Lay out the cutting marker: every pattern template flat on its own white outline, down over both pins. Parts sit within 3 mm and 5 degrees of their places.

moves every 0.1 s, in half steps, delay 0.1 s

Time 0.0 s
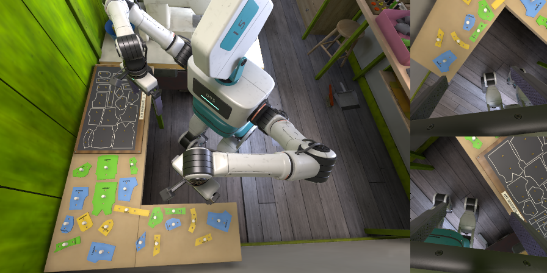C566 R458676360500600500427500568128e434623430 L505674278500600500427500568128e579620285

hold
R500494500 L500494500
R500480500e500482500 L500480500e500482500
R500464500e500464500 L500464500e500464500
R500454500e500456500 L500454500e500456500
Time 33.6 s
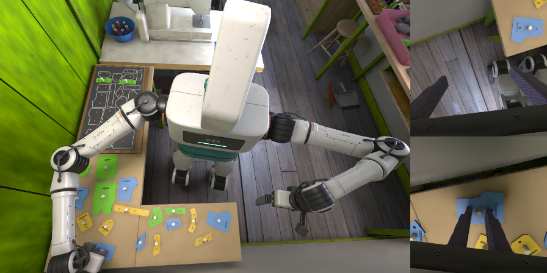C566 R416743223500600500405500531026e404671297 L584699265500600500401500514128e652637298

hold
hold
R500500500500500500483
hold
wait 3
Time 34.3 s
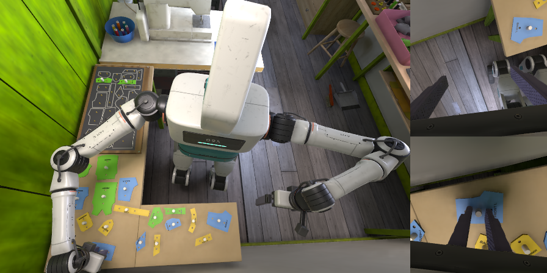C566 R415743223500600500405500531020e404671297 L584699265500600500401500514128e652637298

hold
R500498500
R500496500500500500497
R500482503500500500497
R501460507500502500497
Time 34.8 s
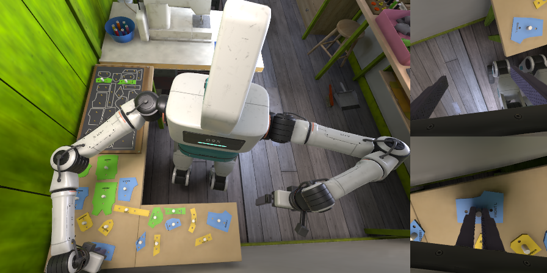C566 R415742224500600500405500531012e404670298 L584699265500600500401500514128e652637298

R502448522500502500497
R502446543500504500505
R503458560500506500500
R503472570502506499500
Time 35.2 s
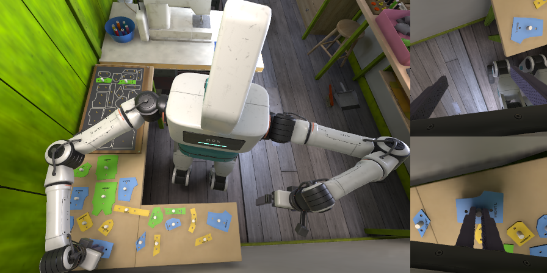C566 R416733228499600500406499533012e400667302 L584699265500600500401500514128e652637298

R504486564502504499500
R504496549502504499500
R503500529
hold
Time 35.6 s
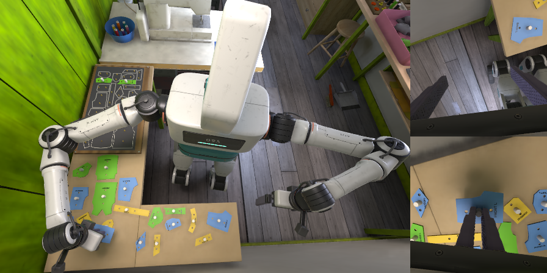C566 R416729242499600499407500536012e393665313 L584699265500600500401500514128e652637298

R500502503
hold
hold
B499500496
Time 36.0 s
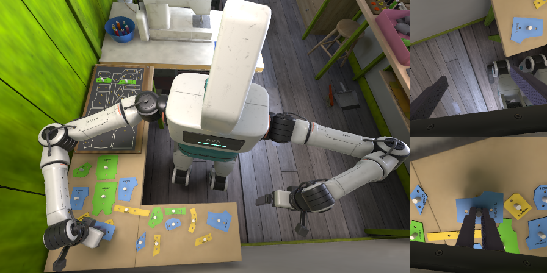C566 R417729243500600500407500537012e393665314 L584699265500600500401500514128e652637298

B497500483
B495500466
R497498503 L497500500 B493500451
B491501441
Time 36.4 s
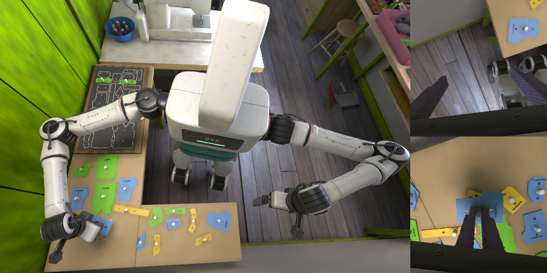C566 R409729253500600500410499543012e391665329 L579699263500600500402500521128e647637289

R498500501 B490501436
B490500436
B491500442
B492500453
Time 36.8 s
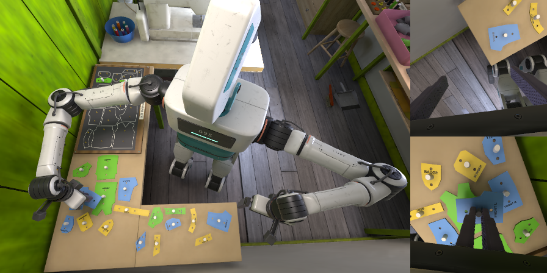C566 R395729278500600500418500558012e390665353 L564699258500600500407500537128e637637275

B495501468
R502498499 B498501486
R502500496 L502500499
R502500496
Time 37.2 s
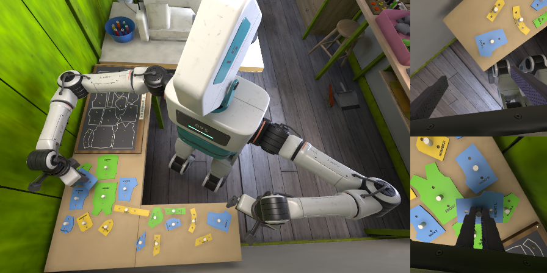C566 R389729294500600500425500566012e391665368 L555699257500600500411500547128e629637266

hold
hold
hold
R499488514500506500500
